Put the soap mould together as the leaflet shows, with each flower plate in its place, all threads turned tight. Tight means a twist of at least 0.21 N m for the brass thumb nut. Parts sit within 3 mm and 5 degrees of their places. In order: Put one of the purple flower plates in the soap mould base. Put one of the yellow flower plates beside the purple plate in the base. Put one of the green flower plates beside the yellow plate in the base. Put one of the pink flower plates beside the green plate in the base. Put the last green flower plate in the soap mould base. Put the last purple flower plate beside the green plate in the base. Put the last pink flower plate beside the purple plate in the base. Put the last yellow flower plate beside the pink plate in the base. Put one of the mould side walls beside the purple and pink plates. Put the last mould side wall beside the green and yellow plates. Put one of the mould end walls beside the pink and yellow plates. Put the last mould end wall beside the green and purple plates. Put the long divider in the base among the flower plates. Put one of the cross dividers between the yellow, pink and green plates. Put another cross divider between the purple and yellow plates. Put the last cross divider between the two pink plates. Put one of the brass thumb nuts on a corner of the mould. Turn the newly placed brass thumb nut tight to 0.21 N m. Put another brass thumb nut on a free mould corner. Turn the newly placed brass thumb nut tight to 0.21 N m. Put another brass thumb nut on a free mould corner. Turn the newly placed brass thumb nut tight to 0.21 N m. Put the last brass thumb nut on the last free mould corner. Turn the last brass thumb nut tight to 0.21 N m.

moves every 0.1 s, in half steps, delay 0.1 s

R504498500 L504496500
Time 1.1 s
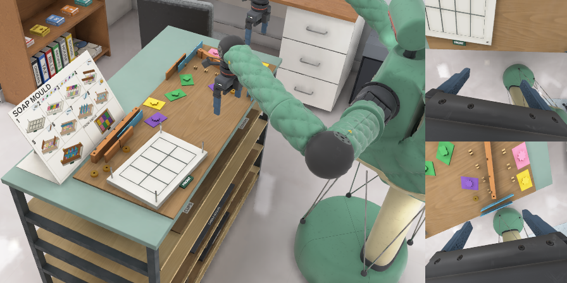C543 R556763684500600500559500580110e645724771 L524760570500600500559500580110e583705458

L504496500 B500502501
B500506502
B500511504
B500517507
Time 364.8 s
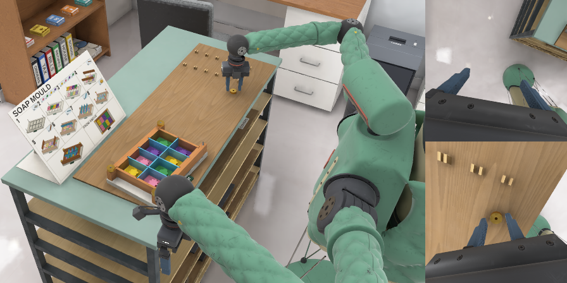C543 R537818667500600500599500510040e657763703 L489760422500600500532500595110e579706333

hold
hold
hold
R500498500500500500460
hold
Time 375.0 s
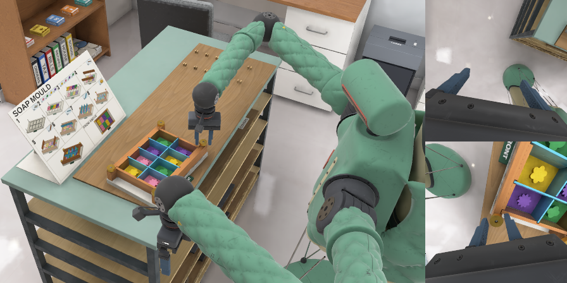C543 R506804568500600501401500488035e566746679 L489760422500600500532500595110e580706333

R502498500500388500500
R502498502500388500500e496514500
R502498502500386500500
R502496502500388500500
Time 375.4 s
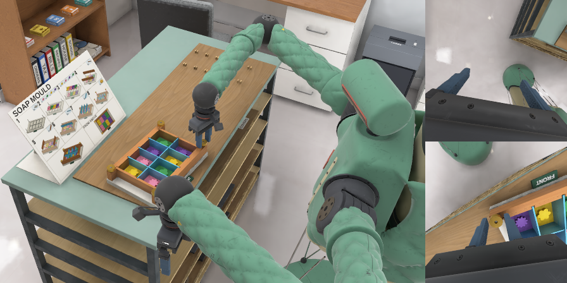C543 R506804568500600501441501419035e566749679 L489760422500600500532500595110e580706333

R504498500500386498500e494512498
R502498500500386500500
R502498500500386500500
R502498502500386500500
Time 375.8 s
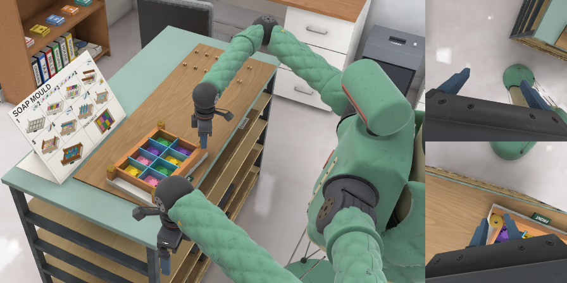C543 R506804568500600501517501401035e565751679 L489760422500600500532500595110e580706333

R504498502500386498500e496510500
R504498502500386498500
R502496500500388500500
R502498500500386500500e496514500
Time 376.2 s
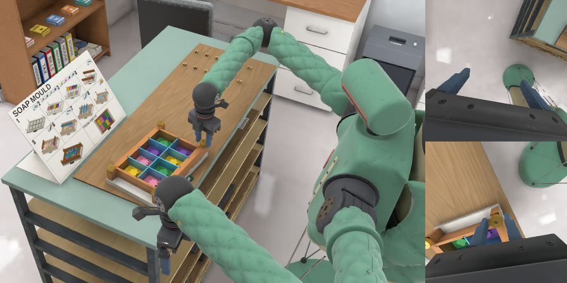C543 R506804568500600501583500445035e565753679 L489760422500600500532500595110e580706333

R502498500500386500500
R502498502500386500500
R502498500500386498500e494514498
R502498502500386498500
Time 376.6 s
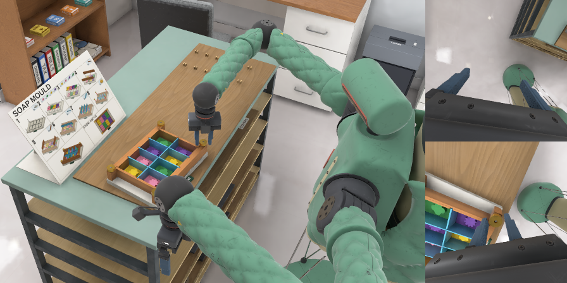C543 R506804568500600501598500522035e565755679 L489760422500600500532500595110e580706333

R502496500500386500500e496506498
R502496502500386500500
R502496502500386500500
R502498500500386498500e494510498
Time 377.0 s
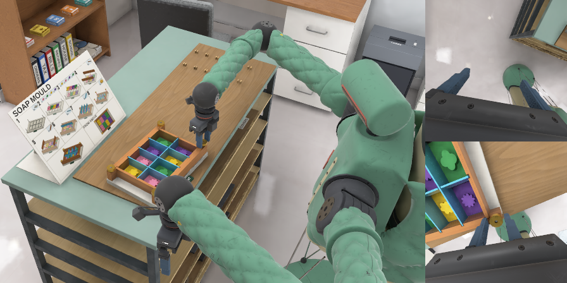C543 R506804568500600501552499585035e565756679 L489760422500600500532500595110e580706333

R502498500500386500500
R502498500500386500500
R504500502500396500500
R504498502500408498465e496506498
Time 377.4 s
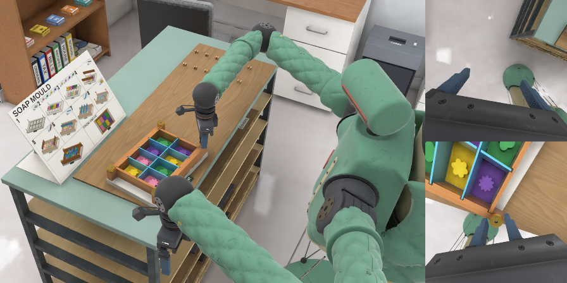C543 R506804568500600501474499596035e565758679 L489760422500600500532500595110e580706333

R502496500500432500500
R502496500500454500500
R502498500500474500500
hold
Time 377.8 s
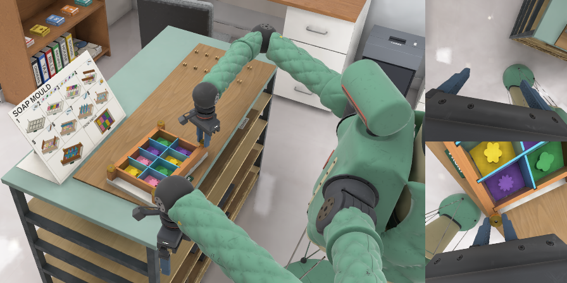C543 R506804568500600500429500570025e565759679 L489760422500600500532500595110e580706333

hold
hold
hold
R502498500500546502500
R502498500500590502500
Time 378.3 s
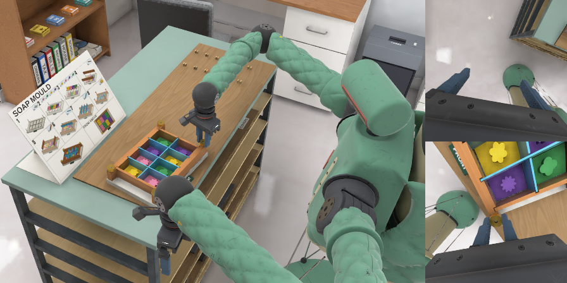C543 R506804568500600500426500567025e565759679 L489760422500600500532500595110e580706333

R502498500500612502500e496490496
R502498500500614502500
R502498500500612502500
R502498500500614500500
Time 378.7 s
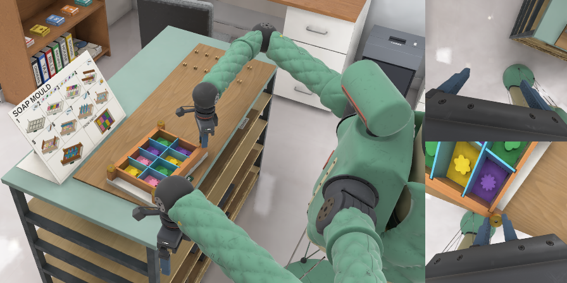C543 R506804568500600500486500599025e565758679 L489760422500600500532500595110e580707333

R502498500500612500500e496492498
R502498502500612502500
R502498502500612502500
R502498502500614502500e496496496
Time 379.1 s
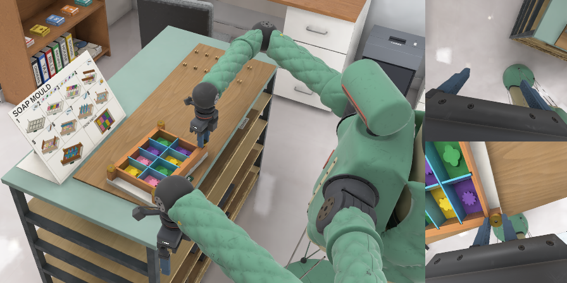C543 R506804568500600500563500578025e565756679 L489760422500600500532500595110e580706333

R502498502500614502500
R502498502500614502500
R502498502500612502500e496494496
R502498502500614502500
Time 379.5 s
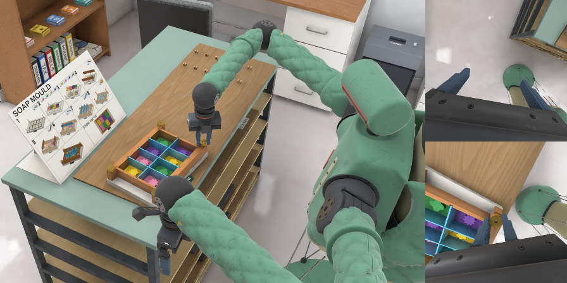C543 R506804568500600500600500509025e565755679 L489760422500600500532500595110e580706333

R504498502502614502500e494488494
R504498502502614502500
R504498502500614502500e496488494
R504498502500612502500
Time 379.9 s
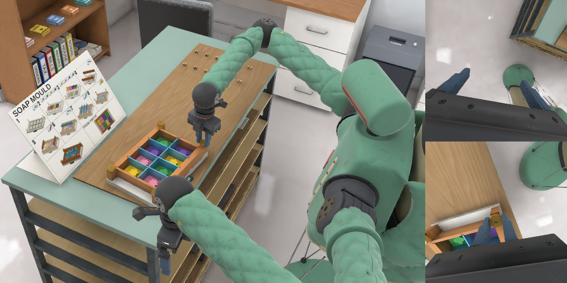C543 R506804568500600500574500433025e565753679 L489760422500600500532500595110e580706333

R504498502500614500500
R504498502500614500500
R504498500502614500500e492488494
R504498500500614500500
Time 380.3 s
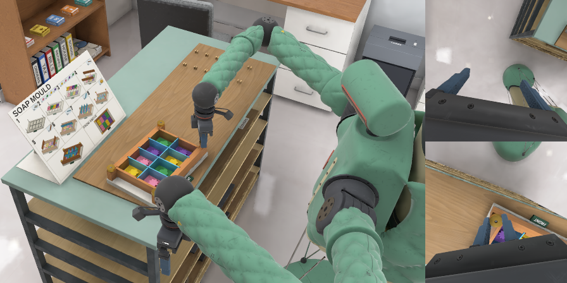C543 R506804568500600500504500400025e566751679 L489760422500600500532500595110e580706333

R504498500500614502500
R504498500500614500500e494490494
R504498500500612500500
R504498500500612500500
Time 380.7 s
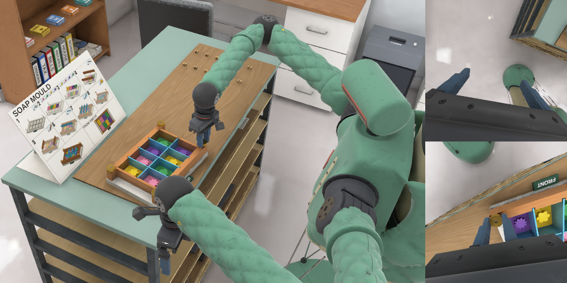C543 R506804568500600500430500429025e566748679 L489760422500600500532500595110e580706333

R504498500500604500500
R504498500500592502510e498490498
R504498500500570502500
R504498500500548500500
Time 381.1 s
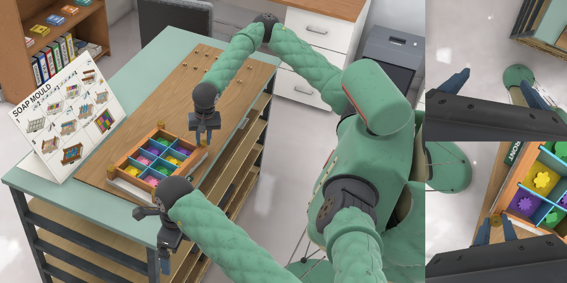C543 R506804568500600500400500494025e566746679 L489760422500600500532500595110e580706333

R502498500500526500500
hold
R502498502500502500500
hold
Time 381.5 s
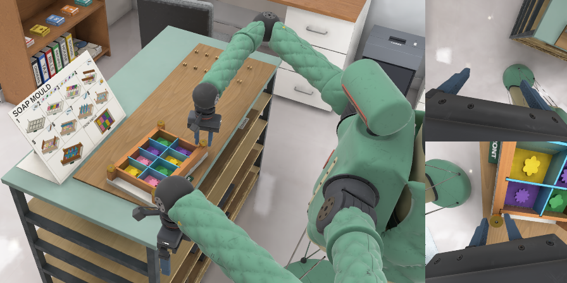C543 R506804568500600501402500517035e566746679 L489760422500600500532500595110e580706333

hold
hold
R502496500500454500500
R502498500500410500500
R502498500500388500500e494512498
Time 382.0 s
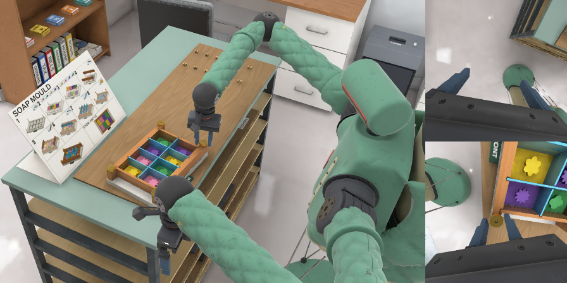C543 R506804568500600501400500507035e566746679 L489760422500600500532500595110e580706333

R502498502500388500500
R502496502500386500500
R502498502500388500500e496514500
R502498502500388500500
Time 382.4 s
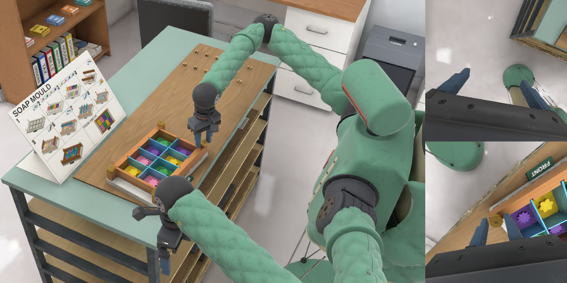C543 R506804568500600501426500433035e566749679 L489760422500600500532500595110e580706333

R504498500500388498500
R504498500500386498500e494514498
R502498500500386500500
R502498502500388500500
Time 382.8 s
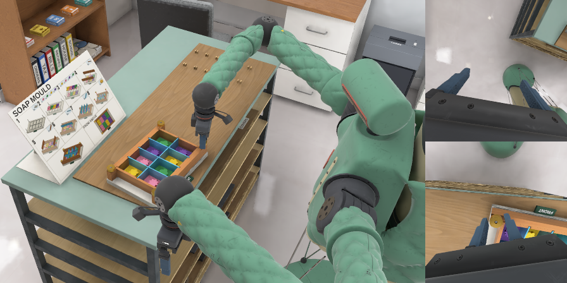C543 R506804568501600501498501400035e565751679 L489760422500600500532500595110e580706333

R502498502500386500500e494510496
R502498502500386500500
R502496500500388500500
R504498500500386498500
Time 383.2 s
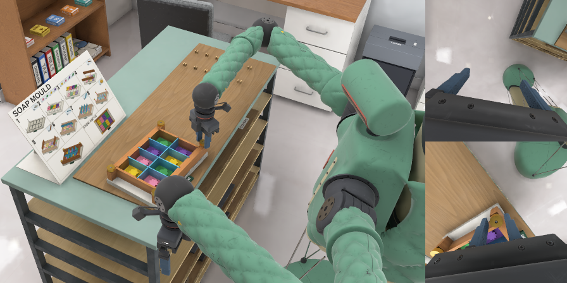C543 R506804568500600501570501429035e565752679 L489760422500600500532500595110e580706333

R502498500500384498500e494510498
R502498500500388500500
R502496502500388500500
R504498502500388500500e498512500
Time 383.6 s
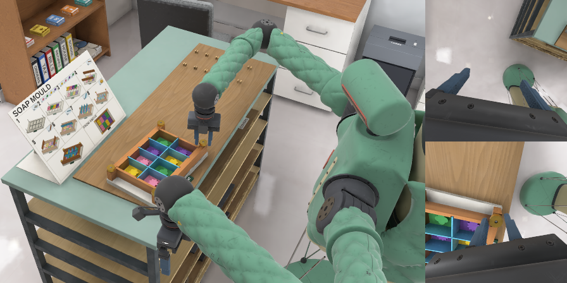C543 R506804568500600501600500502035e565754679 L489760422500600500532500595110e580706333

R502498502500384498500
R502498500500388498500
R502498500500386498500e494512498
R502498500500386500500
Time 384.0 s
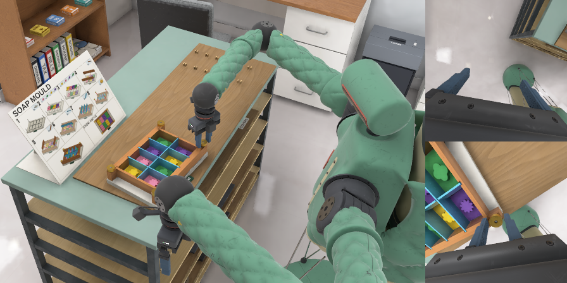C543 R506804568500600501568499573035e565757679 L489760422500600500532500595110e580706333

R502496502500386500500
R504498502500386500500e498510500
R502498502500386500500
R502498500500394498500
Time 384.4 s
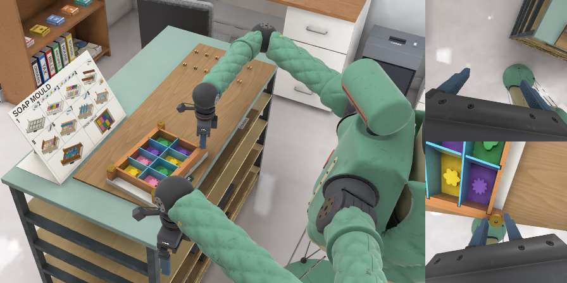C543 R506804568500600501494499600035e565758679 L489760422500600500532500595110e579706333

R502498500500410498465
R502496500500430500500
R504498502500452500500e496500496
R504498502500474500500
